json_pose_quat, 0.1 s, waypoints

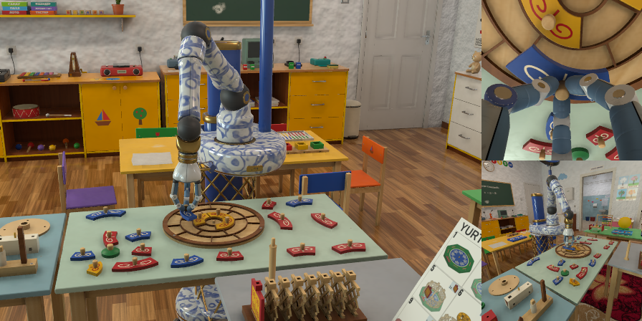R 411 -236 825, 1 -6 -100, 98 -18 2, 8, tips 0 -12 146, 11 6 146, -10 6 146. Base. Camera 1965 -417 1480, -93 21 -31, 22 98 1
{"arm": {"position": [0.411, -0.236, 0.825], "rotation": [0.024, 0.769, 0.639, -0.015], "gripper": 0.008, "thumb": [0.000, -0.012, 0.146], "index": [0.011, 0.006, 0.146], "middle": [-0.010, 0.006, 0.146]}, "base": [0.000, 0.000, 0.000]}

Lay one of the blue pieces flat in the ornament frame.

{"arm": {"position": [0.416, -0.230, 0.822], "rotation": [0.046, 0.720, 0.692, -0.027], "gripper": 0.000, "thumb": [0.000, 0.000, 0.140], "index": [-0.004, -0.003, 0.136], "middle": [0.004, -0.002, 0.137]}, "base": [0.000, 0.000, 0.001]}
